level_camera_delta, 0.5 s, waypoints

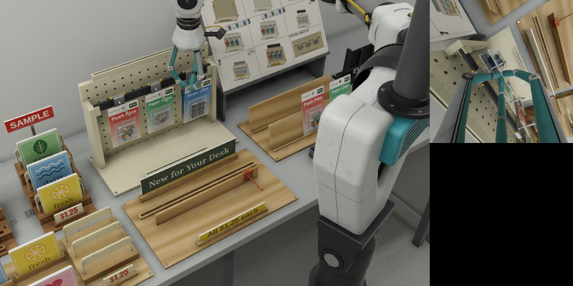R -67 842 1183, -2 99 10, -42 8 -90, 0, tips 0 -5 199, 7 5 200, -5 3 199. Base. Camera 1048, 0 66 75, 100 0 0

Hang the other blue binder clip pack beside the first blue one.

R500500500500500500507t500495499i504502500m497502500 B500500500
